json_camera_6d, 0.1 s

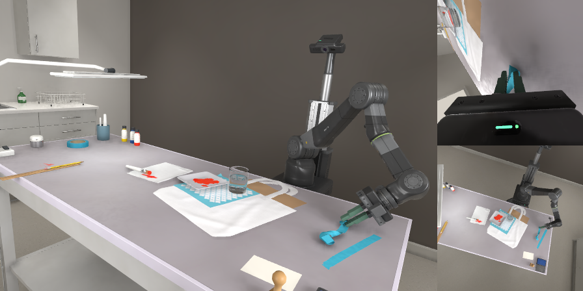R 414 243 952, -78 56 28, 60 80 6, 13. Camera 450, 7 -97 -23
{"arm": {"position": [0.414, 0.243, 0.952], "rotation": [0.192, -0.215, 0.958, 0.599, 0.798, 0.059], "gripper": 0.013}}

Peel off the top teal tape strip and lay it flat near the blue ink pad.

{"arm": {"position": [0.417, 0.242, 0.956], "rotation": [0.193, -0.219, 0.957, 0.602, 0.796, 0.061], "gripper": 0.014}}
